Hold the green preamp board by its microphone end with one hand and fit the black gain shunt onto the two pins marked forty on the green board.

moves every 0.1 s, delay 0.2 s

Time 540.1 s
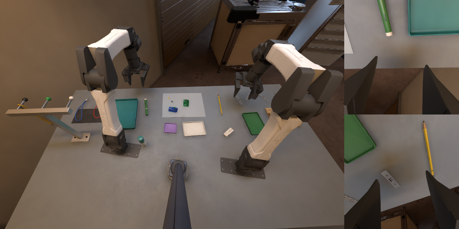C557 R593630359498600499401499517075 L448630384501600499401501516075

hold
R497501504500502499500 L504497500502513498500
R491502509501506498500 L512493501505533496500
R483502516502509497500 L521492502507552494500
R473503524504510497500 L531492502508566492500
R466504529505510497500 L538498502506573491500
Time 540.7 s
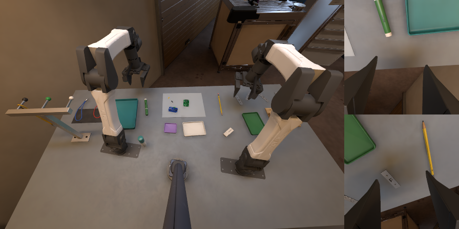C557 R591630360499600499402499519075 L449630384502600499406502533075

R463505530505511498500 L541507503503574492500
R462504528505511498500 L542516503501573493500
R461504528505511499500 L545522502500573493500
R460503526505511499500 L548528501498573493500
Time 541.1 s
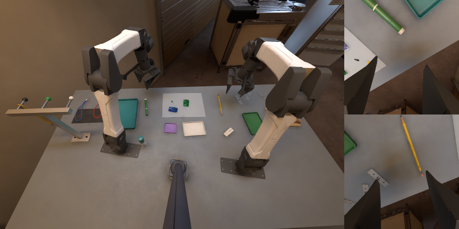C557 R581630367500600503403499525075 L461629383508600500446505584075

R458504524505510499500 L551533500497573493500
R459506522504510499500 L554534497497572493500
R459509520503509499500 L558531493498572492500
R462512518503508499500 L560526489499570490500
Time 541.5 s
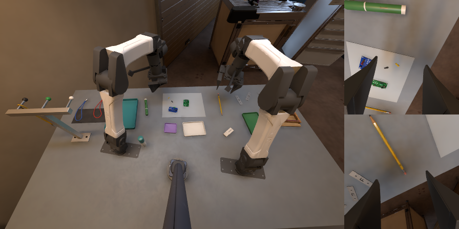C557 R567630373501600508405498532075 L477636382511599491517507598075

R466514516502508499500 L560522485500567489500
R470515513501506499500 L555519482499558490500
R475514512 L546518480499546492500
R481513510501503499500 L534516483498533495500
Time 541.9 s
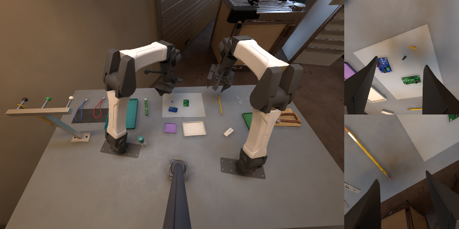C557 R558632376501600508407498536075 L492640378512598485566503575075

hold
L510512494
hold
R498504507 L502510498498503500460
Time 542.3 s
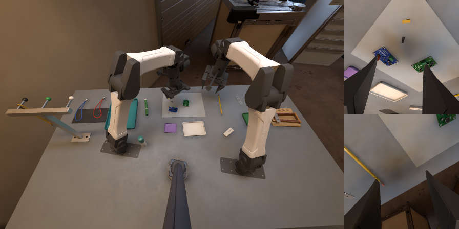C557 R554634377501600508407498537075 L500641374512598482583500556075

R498504507501501499500 L501515502499499500460
L500523508501495501466
L498532510502492501500
L497538509502491502500
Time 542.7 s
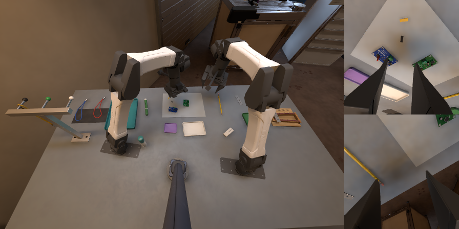C557 R554634377501600509407498537075 L500643375512598483583499555030

L494539507501492502500
L492536503500494503500
L493528502
L494520502500497502500
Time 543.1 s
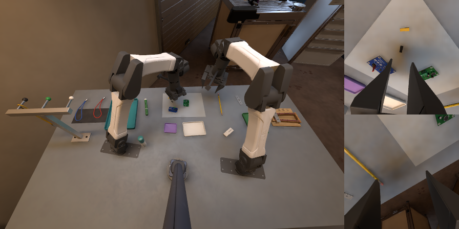C557 R554634377501600509407498537075 L499652375511598484580501560030

hold
hold
hold
hold
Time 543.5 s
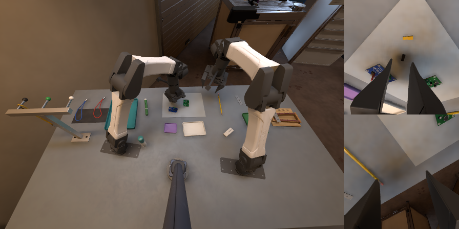C557 R554634377501600509407498537075 L498654375512598484579500561030

L496510501499498502490
L498511502499499502500
L499513504
L499516503
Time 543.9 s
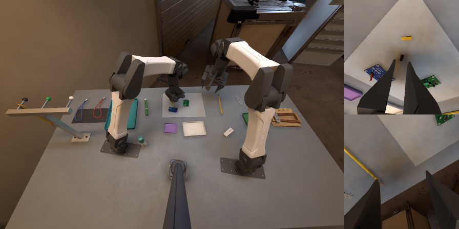C557 R554634377501600509407498537075 L499654375512598485579500561020

L499517503499500502500
L499516503499500502500
L498516502498499503500
L497516501
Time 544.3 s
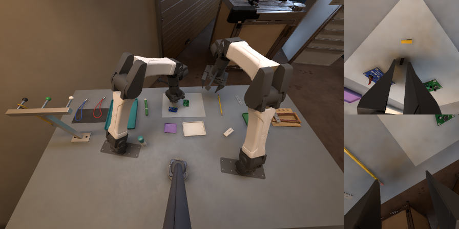C557 R554634377501600509407498537075 L499656376511598484579501561020

L496516500
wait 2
L496516500498499503489
hold
L495516499
hold
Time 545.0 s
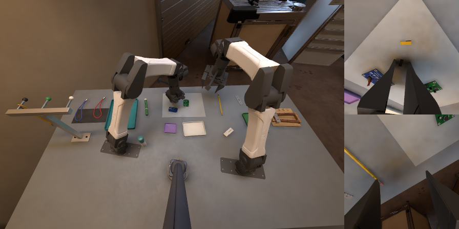C557 R554634377501600509407498537075 L499657376511598484579501561008

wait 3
L495516499497500504503
L495516499497500504503
L495516499497499504496
hold
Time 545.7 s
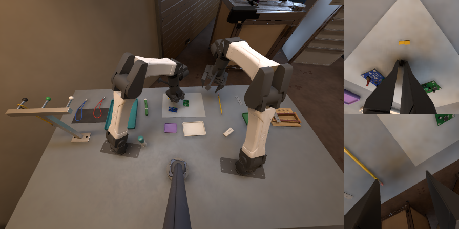C557 R554634378501600509407498537075 L499657376511598484579501561005

hold
hold
hold
L495494499499500502497
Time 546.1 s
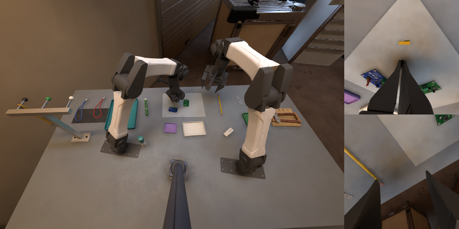C557 R554634378501600509407498537075 L499657376511598484579501561005

L496475499500500501500
L497465501501500500500
L501460504503500499504
L501465505504500498500
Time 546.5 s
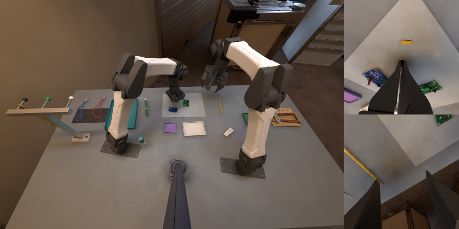C557 R554634378501600509407498537075 L498655375510598482579503561004

hold
hold
hold
hold
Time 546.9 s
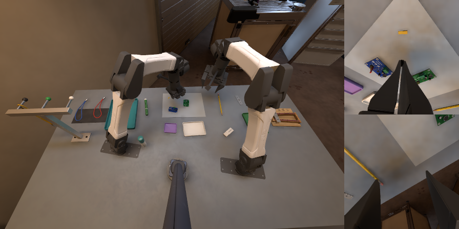C557 R554634378501600509407498537075 L499649376511598484579501561004

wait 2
R499504504500501499487 L500476502501492497500
R499504503 L501465503500483494500
L504460513502468488500
L506461523503456482500
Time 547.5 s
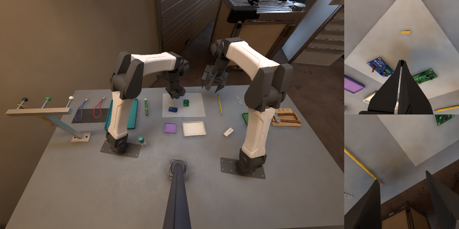C557 R554634378501600509407498537075 L498648376511598483578502562004

R500504503 L504465529503448478500
R498504503500500499500 L505469533502445475500
R488507502500496498500 L506472533500446473500
R476510503499491497500 L505472531498447471500
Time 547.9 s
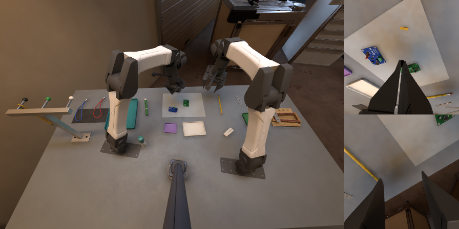C557 R554634378501600509407498537062 L498639381527596492551492586004

R458514504500486497500 L506469530496449469500
R445518503500482497500 L505465531495451467500
R439520498500481497500 L504460530495454466500
R439520496501481497500 L502458528495458466500
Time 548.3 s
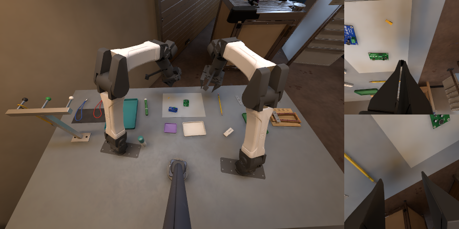C557 R547635379501599510405498530062 L497634390547588509502488599004

R445520495501483497500 L499461523496466471500
R453521494501486497500 L496466517498474476500
R468523496500490497500 L498474511
R482527498498494497500
